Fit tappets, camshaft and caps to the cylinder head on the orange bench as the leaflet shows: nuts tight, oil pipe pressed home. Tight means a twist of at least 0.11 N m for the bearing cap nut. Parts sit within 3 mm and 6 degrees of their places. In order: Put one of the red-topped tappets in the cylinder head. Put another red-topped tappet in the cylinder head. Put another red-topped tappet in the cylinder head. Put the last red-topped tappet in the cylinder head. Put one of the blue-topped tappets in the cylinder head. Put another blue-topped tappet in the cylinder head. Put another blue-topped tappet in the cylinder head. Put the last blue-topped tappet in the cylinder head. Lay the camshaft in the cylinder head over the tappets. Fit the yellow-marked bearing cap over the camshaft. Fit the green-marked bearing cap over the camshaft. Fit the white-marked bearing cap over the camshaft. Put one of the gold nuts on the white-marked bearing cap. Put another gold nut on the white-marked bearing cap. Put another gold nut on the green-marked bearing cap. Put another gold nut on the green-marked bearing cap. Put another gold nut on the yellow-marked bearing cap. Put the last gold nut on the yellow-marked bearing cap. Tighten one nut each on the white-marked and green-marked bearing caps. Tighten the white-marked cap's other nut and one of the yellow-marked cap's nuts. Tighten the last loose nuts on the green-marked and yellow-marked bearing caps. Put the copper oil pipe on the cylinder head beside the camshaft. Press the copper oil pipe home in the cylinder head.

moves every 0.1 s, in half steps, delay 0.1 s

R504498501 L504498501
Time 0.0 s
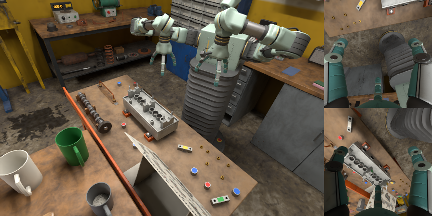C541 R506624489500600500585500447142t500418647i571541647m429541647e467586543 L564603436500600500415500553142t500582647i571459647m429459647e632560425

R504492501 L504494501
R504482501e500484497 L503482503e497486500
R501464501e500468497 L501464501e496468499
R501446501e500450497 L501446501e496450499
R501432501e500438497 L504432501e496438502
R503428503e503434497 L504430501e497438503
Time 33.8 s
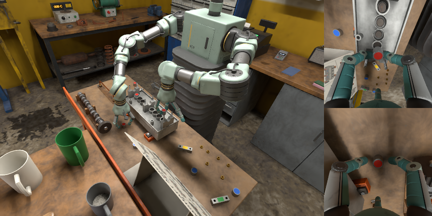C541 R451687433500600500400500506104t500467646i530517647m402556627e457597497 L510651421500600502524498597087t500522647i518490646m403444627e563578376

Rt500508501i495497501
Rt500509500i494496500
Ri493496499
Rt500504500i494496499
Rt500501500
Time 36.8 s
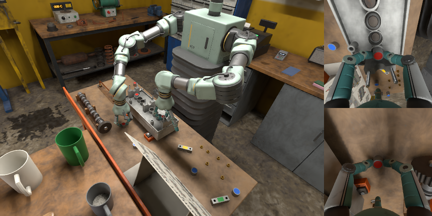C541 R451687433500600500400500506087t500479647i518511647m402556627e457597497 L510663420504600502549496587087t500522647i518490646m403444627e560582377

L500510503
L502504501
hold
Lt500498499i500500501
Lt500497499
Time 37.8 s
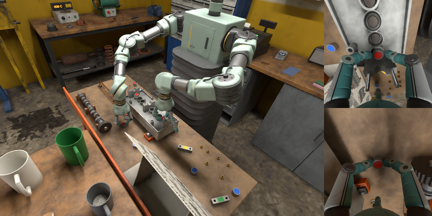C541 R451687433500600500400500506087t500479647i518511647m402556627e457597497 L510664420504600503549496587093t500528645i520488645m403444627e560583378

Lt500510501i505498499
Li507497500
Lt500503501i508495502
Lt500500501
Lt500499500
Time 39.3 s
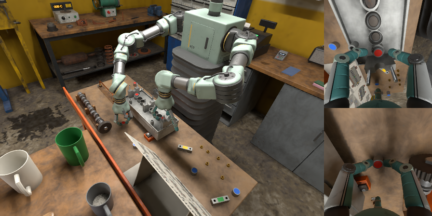C541 R451681433500600500400500508087t500479647i518511647m402556627e455592498 L510658420504600502548496587106t500535647i531482646m403444627e560579377

R527370517502558501500 L538386469499490502500
R540370524502586501500 L558390447499484502500
R550386527502608501500 L581414424499478502500
R555408531502618501500 L597444408497474500500
R556430529500624500500 L607474399497472500500
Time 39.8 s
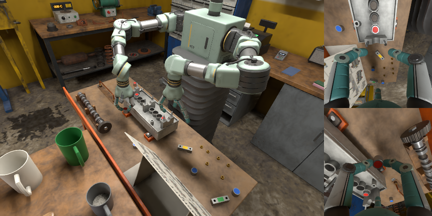C541 R459657438499600500422499563087t500479647i518511647m402556627e450576504 L522638408502600502538498592106t500535647i531482646m403444627e579566370

R555444531500626500500 L608494397497470500500
R553456533500626500500 L602510402497470503500
R553462533502626501500 L591522412496474502500
R553468533502626501500 L568532434496480502500
R553474533502626501500 L547536458497488500500
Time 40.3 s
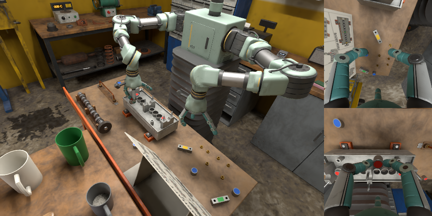C541 R470647444499600501502499600087t500479647i518511647m402556627e448575508 L542641388500600500519500598106t500535647i531482646m403444627e608568368

R553480533499626502500e497532510 L522528482
R553486533499626502500e498538509
R553496533499624502500
R551508533502620501500
R544532528502602501500
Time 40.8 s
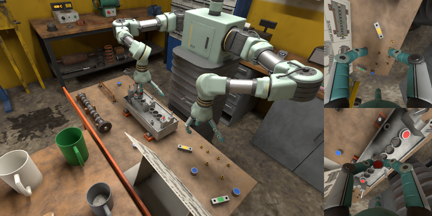C541 R481645450499600502580500560087t500479647i518511647m402556627e448582510 L545644385500600500516500599106t500535647i531482646m403444627e611569368

R535550520502578501500
R521558512499546502500
R509550508
R502532504 L500496503
R499516504
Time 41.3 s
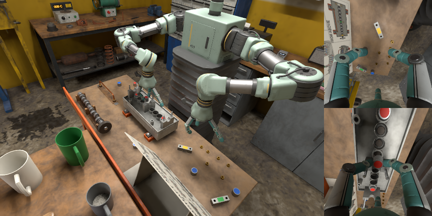C541 R486656452499600502596500528087t500479647i518511647m402556627e449592511 L545644385500600500517500599106t500535647i531482646m403444627e611569368

hold
L500496503500498500500
hold
L500498503
R500498503
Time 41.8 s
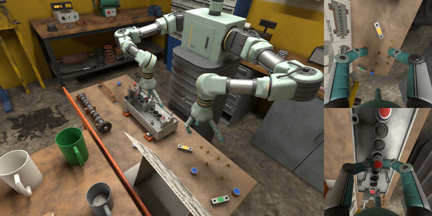C541 R485657452499600502596500529087t500479647i518511647m402556627e449593511 L545644385500600500516500599106t500535647i531482646m403444627e611569368

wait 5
R500504503496500499500 L481504508500498500500
R499510504493500499500 L457512512500494500500
R499516504492500501500 L423522515500490500500
R498516506494502501500 L397528517500486500500
R499514504497508500500 L376536521500482500500
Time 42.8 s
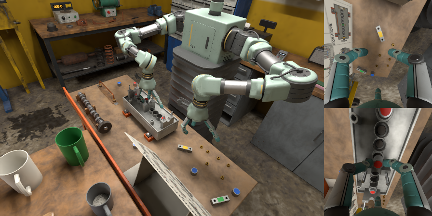C541 R485659452499600499596501529087t500479647i518511647m402556627e449595513 L537647386500600500512500599106t500535647i531482646m403444627e600571367

R500510503498516499500 L366540523500480500500
R500506500498524499500 L362542525499480502500
R500502500499530502500 L362542525499480502500
R499502502499534502500 L362542525499480502500
R500502503500534500500 L360540524499480502500
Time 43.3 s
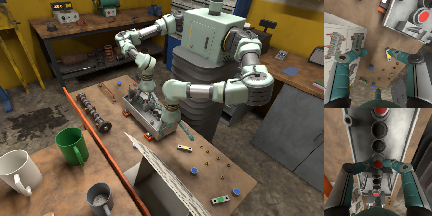C541 R485661452499600498599502514087t500479647i518511647m402556627e450598514 L508656390501600500498500600106t500535647i531482646m403444627e570579373

R500506503500524500500 L360542524499480502500
R500508503500514500500 L366546523499480502500
R502510501 L386556521499482502500
R503512503 L415568516499488502500
L451566510499492502500
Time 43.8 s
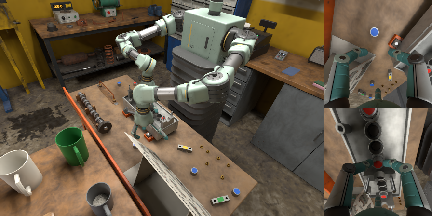C541 R484663452498600498600502501087t500479647i518511647m402556627e450601514 L480667395501600501483500599106t500535647i531482646m403444627e545588387

L481556505
Rt500500499i500499500 L497534500
Rt500501498i501499500
Rt500502497i501498499
Rt500504497
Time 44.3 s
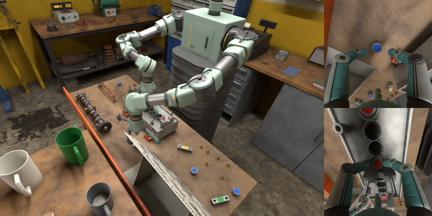C541 R485664452498600498600502501088t500477647i518511647m402556627e450601514 L476676395501600500481500598106t500535647i531482646m403444627e542594391

Rt500505498
R500498503t500506499i500496499
hold
hold
L506496499
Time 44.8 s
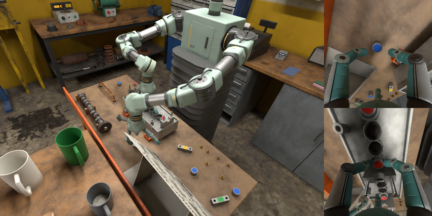C541 R485664452498600498600502501088t500479646i520512646m402556627e450601514 L476677395501600500481500598106t500535647i531482646m403444627e542594391

hold
hold
hold
hold
Rt500493499i504503499
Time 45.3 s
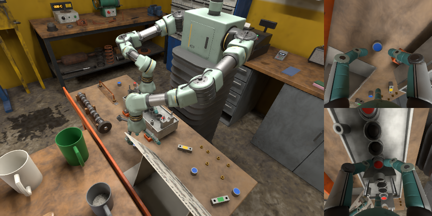C541 R484664452498600498600502501088t500480646i520511646m402556627e450601514 L476676395501600500481500598106t500535647i531482646m403444627e543593391

Rt500495498
Rt500495498i504503499
Rt500491500i506504500
Rt500489502i508504501
Rt500492502
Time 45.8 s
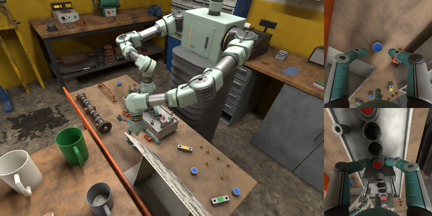C541 R485664452498600498600502501102t500468645i527516646m402556627e450601514 L476676395501600500481500598106t500535647i531482646m403444627e543593391

hold
hold
hold
R502474501
R502448504500498500500
R497412516500492500500
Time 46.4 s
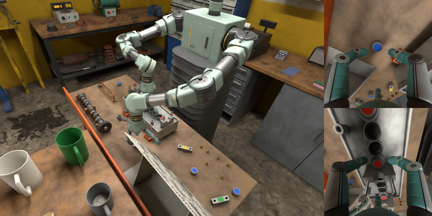C541 R484661452498600498600502501107t500464646i531518646m402556627e450599514 L476676395501600500481500598106t500535647i531482646m403444627e543594391

R494392533500484500500
R480390569502466501500
R473406604502450501500
R463436635503434500500
R461466651503426500500
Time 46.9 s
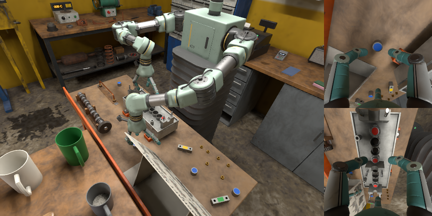C541 R480641467498600498596502527107t500464646i531518646m402556627e443583527 L476676395500600500481500598106t500535647i531482646m403444627e543593391

R458490658503422500500
R458506658503422500500
R459512657503422500500
R460514655504422501500
R460516655504422501500
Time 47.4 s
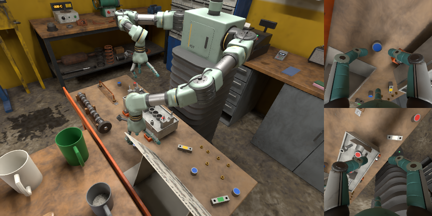C541 R471642500499600498567502574107t500464646i531518646m402556627e444577566 L476676395501600500481500598106t500535647i531482646m403444627e543594391

R460522655503422500500
R458536651503424500500
R462552644503428500500
R466578629502434501500
R472600608502444501500
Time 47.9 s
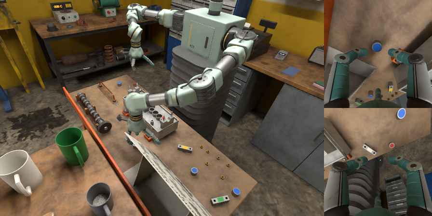C541 R462651532500600500519500598107t500464646i531518646m402556627e461577600 L476676395501600500481500598106t500535647i531482646m403444627e543594391

R480616579502458501500
R488618550502474501500
R496602525500486500500
R500576510
R502544504
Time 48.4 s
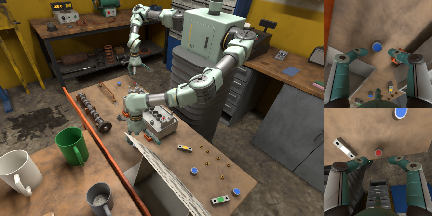C541 R459674543501600500499500600107t500464646i531518646m402556627e464581604 L476676395501600500481500598106t500535647i531482646m403444627e543594391

hold
R504502501
hold
hold
hold
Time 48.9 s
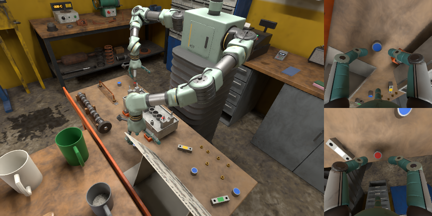C541 R459677543500600500499500600107t500464646i531518646m402556627e464582603 L476676395501600500481500598106t500535647i531482646m403444627e543594391

hold
hold
R503496497
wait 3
R503514497
R503530497502500501500
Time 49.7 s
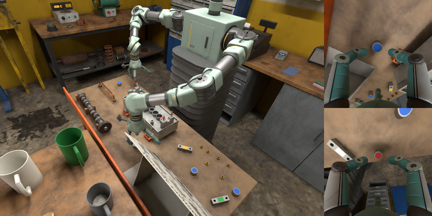C541 R459677542500600500499500600107t500464646i531518646m402556627e464582603 L476676395501600500481500598106t500535647i531482646m403444627e543594391

R503544500
R503546500
R503540500
R503532500
R503518500
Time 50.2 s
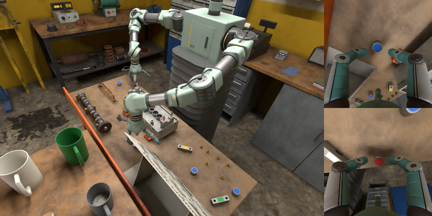C541 R458686542500600501499499600107t500464646i531518646m402556627e461586599 L476676395501600500481500598106t500535647i531482646m403444627e543594391

hold
hold
hold
Rt500509501i495497501
Rt500508501i496498502
Rt500508500i495497501
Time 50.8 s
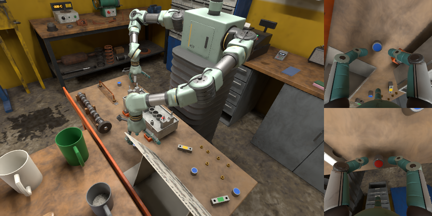C541 R458687542500600501499499600100t500471647i528516647m402556627e461586598 L476676395501600500481500598106t500535647i531482646m403444627e543594391

Rt500509499i494497500
Ri493496499
Rt500504500i493496499
Rt500501500i495497499
Ri495497499
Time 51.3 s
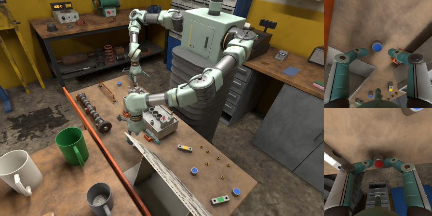C541 R458687542500600501499499600090t500478647i521512647m402556627e461586598 L476676395501600500481500598106t500535647i531482646m403444627e543594391

Rt500502499i493496498
Rt500503499i493495498
Rt500504499i493495498
Rt500505499i494494498
Rt500506499i496493497
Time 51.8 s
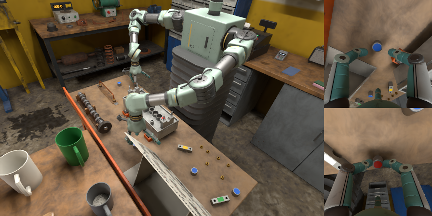C541 R458687542500600501499499600087t500478647i517512647m402556627e461586599 L476676395501600500481500598106t500535647i531482646m403444627e543594391

Rt500507498i498492497
R503484500 L504506501
R503462500 L504522498
R506426489500496500500 L504538498
R511394473500488500500 L505546497499502502500
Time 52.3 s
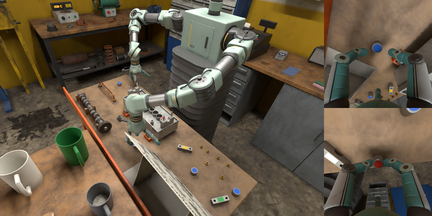C541 R459682542500600500499500600088t500479647i519511647m402556627e462584600 L476680395501600500481500598106t500535647i531482646m403444627e542596392

R520374449500478500500 L504544498
R529372423500464500500e469474468 L504538498
R537382399500454500500e445478428 L503526500
R542398380500444500500e427478390
R547412368501438498500e419474358 L503502500
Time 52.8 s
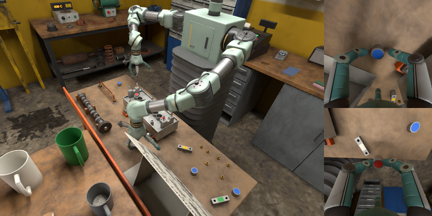C541 R464658526500600500473500596088t500479647i520511647m402556627e455579593 L476687395500600500482500598106t500535647i531482646m403444627e542601394

R549426360500434500500e421468336
R552434355498434499500
R554440353498434499500
R554438353498432499500
R554438353498432499500
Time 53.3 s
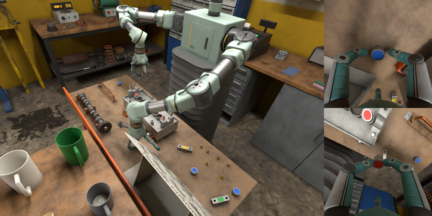C541 R474644496500600500431500573088t500479647i520511647m402556627e442572557 L476687395500600500482500598106t500535647i531482646m403444627e542601394

R554440353498432499500
R552442352498432499500
R553452350498432499500
R555466349498430499500
R553502358498434499500
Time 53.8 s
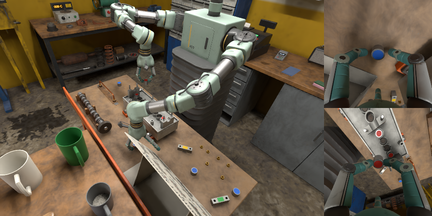C541 R484633464501600500405501530088t500479647i520511647m402556627e445562521 L476687394500600500482500598106t500535647i531482646m403444627e542601394

R546548373497440500500
R535588405497456500500
R522606441497472500500
R510600475497486500500
R502580494
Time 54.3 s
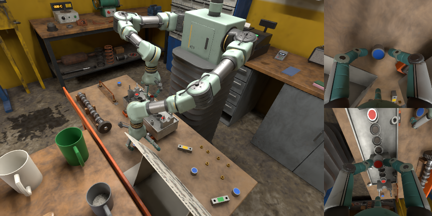C541 R491649444501600500400501500088t500479647i520511647m402556627e452571500 L476687394500600500482500598106t500535647i531482646m403444627e542601394

R500552503
R500528503
hold
hold
hold
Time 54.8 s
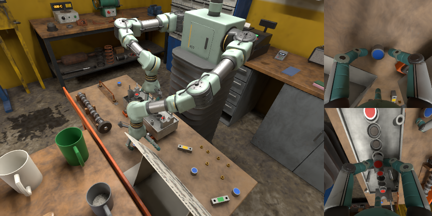C541 R491656444501600499400501499088t500479647i520511647m402556627e452576500 L476687394500600500482500598106t500535647i531482646m403444627e542601394

hold
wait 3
R503498505
hold
hold
hold
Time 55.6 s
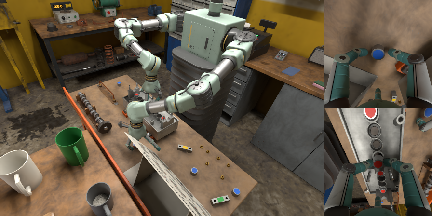C541 R491656444501600499400501499088t500479647i520511647m402556627e452576500 L476687394500600500482500598106t500535647i531482646m403444627e542601394

hold
Lt500491500i495503501
hold
Lt500491500i494503501
Li493504500
Li495503499
hold
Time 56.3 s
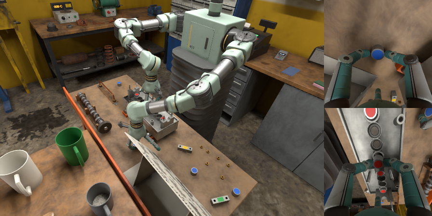C541 R491656445501600499400501499088t500479647i520511647m402556627e452576500 L476687394500600500482500598094t500525647i524486647m403444627e542601394

Li497502499
Lt500497499i496502499
Lt500496498i495503498
Lt500496498i495503498
Li495504498
